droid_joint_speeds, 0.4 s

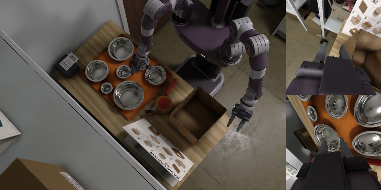R joints 0 27 24 118 0 -19 94, 474 -191 993, 49 0 -87, -87 8 -49, 42. L joints 59 -6 55 105 -68 -35 33, 369 468 1095, 74 19 -65, 26 -97 1, 45. Torso joints 809. Base. Camera 853 399 2649, -17 -26 -95, -69 72 -7

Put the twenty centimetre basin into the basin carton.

[-0.33, 0.48, 0.07, -0.42, 0.01, -0.22, 0.55, 0.55, 0.00, 0.00, 0.00, 0.00, 0.00, 0.00, 0.00, 0.53, 0.000, 0.000, 0.000, 0.000]
